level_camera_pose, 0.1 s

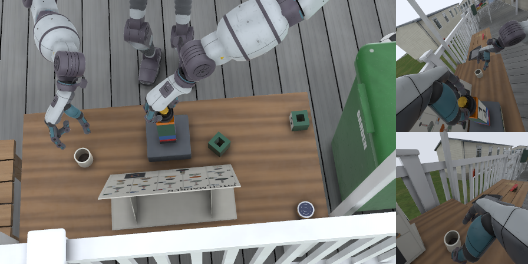R -430 1697 636, 34 80 -48, -82 1 -57, 48, tips 22 11 154, 21 105 154, 9 54 93. L -115 1520 661, 1 100 1, 81 -1 58, 36, tips 21 -30 153, 34 -86 155, 9 -86 154. Camera 1804, -1 93 36, 100 1 0
R393924409534580452418501443048t500500500i500500500m500500500 L471880415501600501581499558036t500500500i500500500m500500500

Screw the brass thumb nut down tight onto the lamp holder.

R393924409534581452418500443048t500500499 L471880415501600500567499575036t500501500i500499500m499499500
